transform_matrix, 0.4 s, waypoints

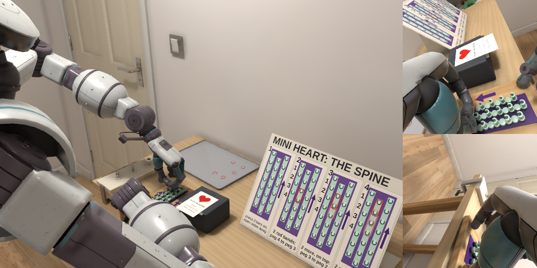R 445 149 31, 63 20 -75, -23 97 6, 43, tips 13 15 151, 21 103 153, 9 54 93. L 558 175 63, -3 -8 -100, -45 89 -5, 0, tips 24 -50 134, 28 -65 136, 9 -54 86. Camera 20 -893 832, 48 76 -44, 83 -55 -5
right matrix: -0.737 -0.234 0.634 0.445 -0.137 0.970 0.199 0.149 -0.662 0.060 -0.747 0.031; gripper: 0.043; thumb: 0.013 0.015 0.151; index: 0.021 0.103 0.153; middle: 0.009 0.054 0.093
left matrix: -0.895 -0.445 -0.033 0.558 -0.442 0.894 -0.077 0.175 0.064 -0.054 -0.996 0.063; gripper: 0.000; thumb: 0.024 -0.050 0.134; index: 0.028 -0.065 0.136; middle: 0.009 -0.054 0.086

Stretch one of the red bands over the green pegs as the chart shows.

right matrix: -0.751 -0.232 0.618 0.448 -0.144 0.971 0.189 0.148 -0.645 0.053 -0.763 0.018; gripper: 0.049; thumb: 0.025 0.011 0.152; index: 0.023 0.106 0.154; middle: 0.008 0.055 0.093
left matrix: -0.895 -0.445 -0.035 0.561 -0.442 0.894 -0.077 0.168 0.066 -0.054 -0.996 0.045; thumb: 0.024 -0.054 0.132; index: 0.029 -0.061 0.134
